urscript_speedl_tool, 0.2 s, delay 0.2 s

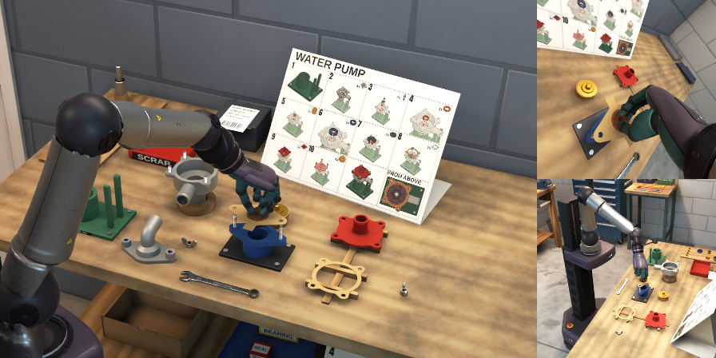R -5 1072 1493, 1 100 0, 98 -1 19, 7, tips 15 34 124, 24 55 125, 6 55 125, -10 41 57, -21 41 52. Base. Camera 1187, 1 56 83, 100 -2 0

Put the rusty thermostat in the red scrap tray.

speedl(in_tool([0.000, 0.000, 0.000, 0.04, 0.01, 0.00]), a=5)
rq_move(255)
set_thumb([0.000, 0.000, 0.000])
set_index([0.000, 0.000, 0.000])
set_middle([0.000, 0.000, 0.000])
set_ring([0.000, 0.000, 0.000])
set_little([0.000, 0.000, 0.000])
set_base([0.000, 0.000, 0.00])
